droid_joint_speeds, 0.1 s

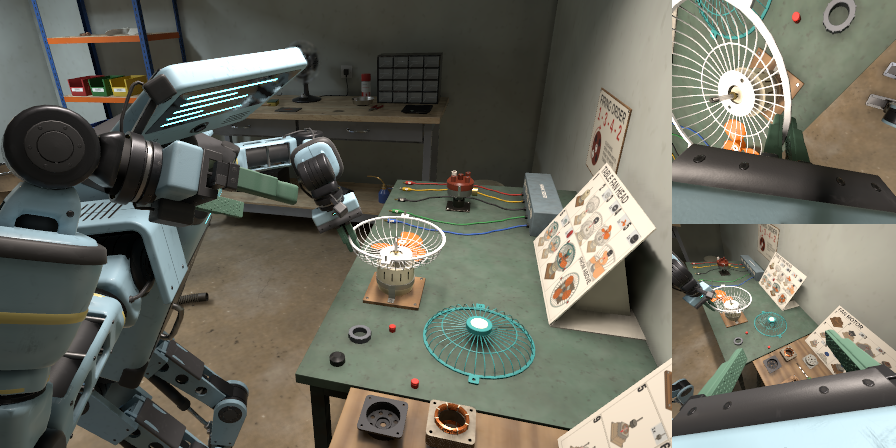R joints 32 80 69 126 -64 91 -11, 318 -383 1272, 77 44 -46, 63 -67 40, 110. L joints 115 34 -84 126 -112 95 1, 461 108 946, 38 0 -92, -92 -4 -38, 6. Torso joints 390. Base. Camera 394 -870 1467, 3 90 -43, 100 -5 -4

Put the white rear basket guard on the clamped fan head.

[0.00, 0.00, 0.00, 0.00, 0.00, 0.00, 0.00, 0.00, -0.07, -0.01, -0.05, 0.00, -0.10, -0.04, 0.02, 0.99, 0.000, 0.000, 0.000, 0.00]
